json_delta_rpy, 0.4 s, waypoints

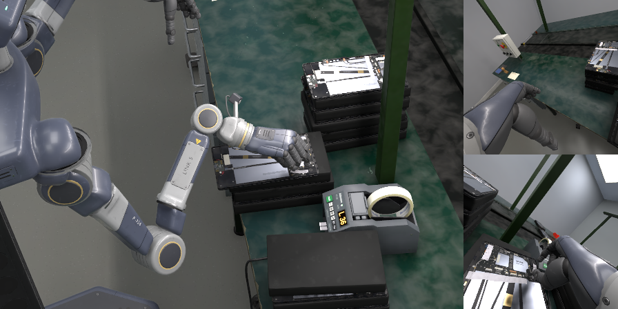R 583 -218 137, 40 -29 -87, 70 -52 49, 7, tips 15 32 123, 16 65 124, 7 43 71, -10 40 63, -21 39 57. L 469 141 335, 11 -20 -97, -78 -63 4, 96, tips 15 12 123, 21 -106 124, 4 -106 125, -13 -107 122, -28 -104 102. Camera 18 -1316 1386, 25 67 -70, 91 -41 -7

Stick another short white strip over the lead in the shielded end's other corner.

{"right": {"position": {"x": -0.2, "y": -0.1, "z": 9.7}, "grip": 0.17, "thumb": {"thumb_x": -0.3, "thumb_y": -8.0, "thumb_z": 1.5}, "index": {"index_x": -0.8, "index_y": 3.9, "index_z": 0.9}, "middle": {"middle_x": -1.0, "middle_y": 0.0, "middle_z": 2.8}, "ring": {"ring_x": 0.0, "ring_y": 0.1, "ring_z": 2.7}, "little": {"little_x": -0.1, "little_y": 0.0, "little_z": 1.7}}, "left": {"position": {"x": -0.3, "y": 0.1, "z": 0.1}, "rotation": {"roll": 0.0, "pitch": -0.1, "yaw": 0.0}}}
